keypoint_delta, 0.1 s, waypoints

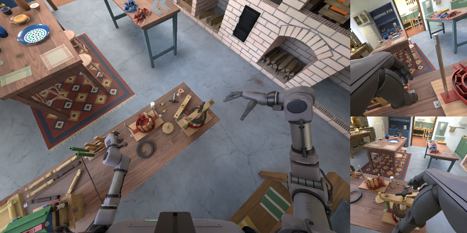R 292 522 245, -42 87 -25, -51 0 86, 96, tips 15 -12 123, 26 105 124, 5 106 125, -16 106 122, -40 102 103. L -390 821 166, 5 94 33, 70 21 -69, 29, tips 15 -24 124, 22 -69 125, 5 -69 125, -11 -40 66, -27 -38 60. Base. Head 0 69. Camera 981, 0 93 36, 100 0 0

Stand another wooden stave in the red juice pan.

R499500499500500502501500502t500500500 L500499500503501497497500504t500500500i500500500m500500500r500500500l500500500 B462640435 E502500
